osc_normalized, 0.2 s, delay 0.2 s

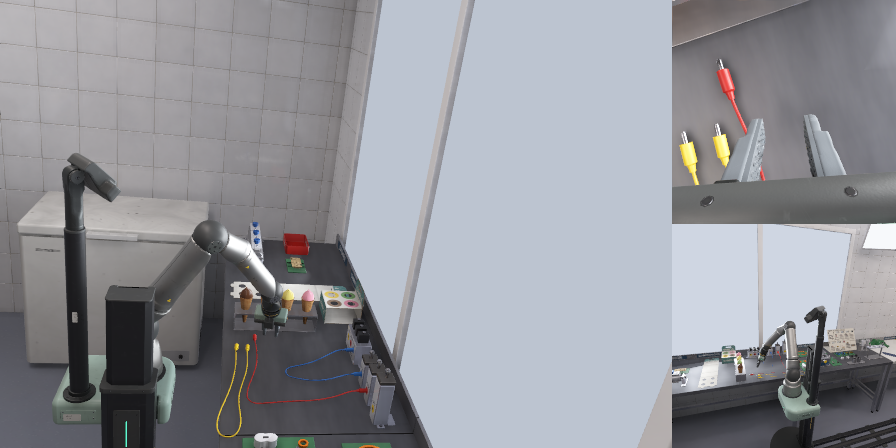R 248 -428 75, 36 -9 -93, -23 -97 0, 32. Base. Camera -1538 -220 1188, 92 -20 -35, -16 -98 13

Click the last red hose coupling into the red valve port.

[0.089, 0.082, -0.011, 0.003, -0.005, 0.110, 0.41, 0.000, 0.000, 0.000]
